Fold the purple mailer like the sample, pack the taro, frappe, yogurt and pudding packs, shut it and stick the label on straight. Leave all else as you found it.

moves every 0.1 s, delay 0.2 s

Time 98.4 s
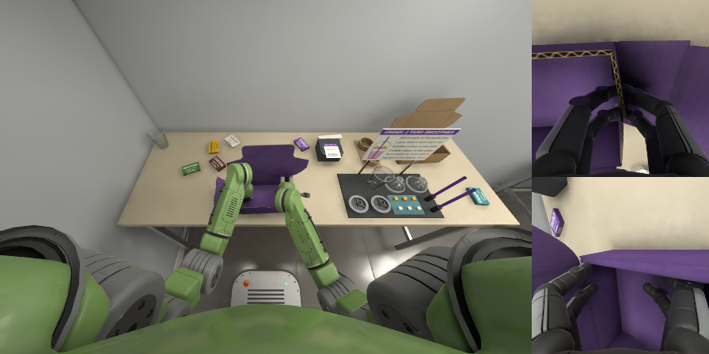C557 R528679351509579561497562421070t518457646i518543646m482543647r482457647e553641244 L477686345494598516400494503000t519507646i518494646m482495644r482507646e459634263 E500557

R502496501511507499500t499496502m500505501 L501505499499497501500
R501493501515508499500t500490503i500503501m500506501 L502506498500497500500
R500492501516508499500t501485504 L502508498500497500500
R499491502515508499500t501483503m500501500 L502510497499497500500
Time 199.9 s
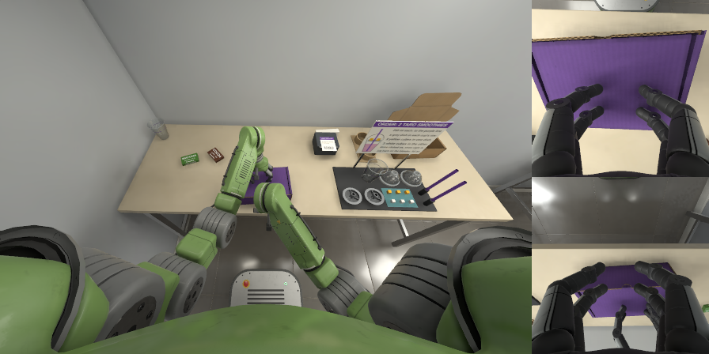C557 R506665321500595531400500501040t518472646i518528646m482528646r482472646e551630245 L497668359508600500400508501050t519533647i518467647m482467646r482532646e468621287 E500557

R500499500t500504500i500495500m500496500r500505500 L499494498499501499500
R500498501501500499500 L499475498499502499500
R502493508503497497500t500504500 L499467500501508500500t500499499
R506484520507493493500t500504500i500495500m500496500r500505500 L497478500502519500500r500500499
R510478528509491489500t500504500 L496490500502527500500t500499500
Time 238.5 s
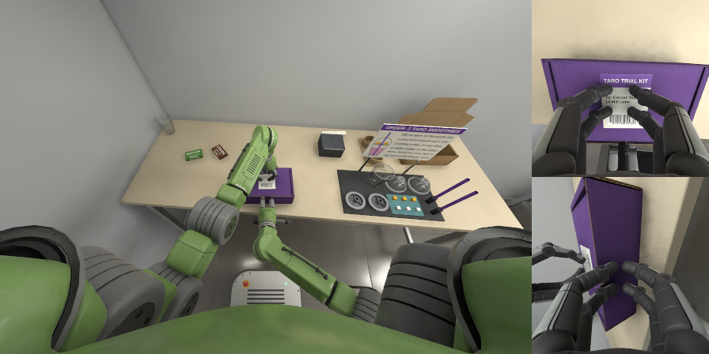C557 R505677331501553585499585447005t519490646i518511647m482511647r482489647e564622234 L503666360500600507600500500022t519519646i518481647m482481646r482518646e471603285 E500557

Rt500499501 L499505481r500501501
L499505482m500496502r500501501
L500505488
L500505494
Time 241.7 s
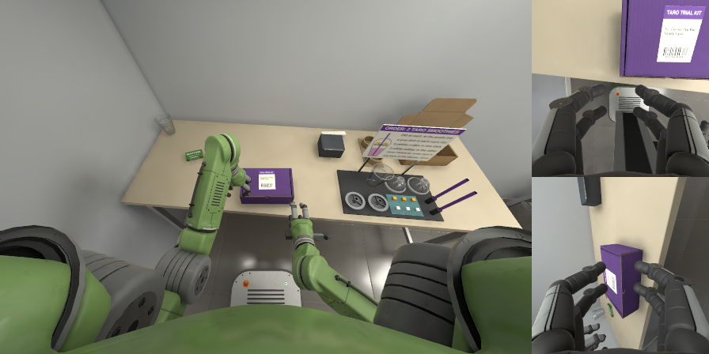C557 R532656312501553585499585447040t519472647i518528647m482528647r482472647e592616212 L475648332500600506600500500040t519528646i518472647m482471647r482528647e457609257 E500557

hold
hold
hold
hold
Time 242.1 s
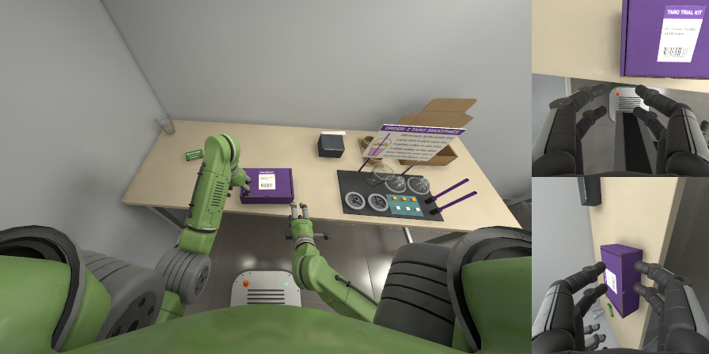C557 R532656312501553585499585447040t519472647i518528647m482528647r482472647e592616212 L475648332500600506600500500040t519528646i518472647m482471647r482528647e457610257 E500557

done
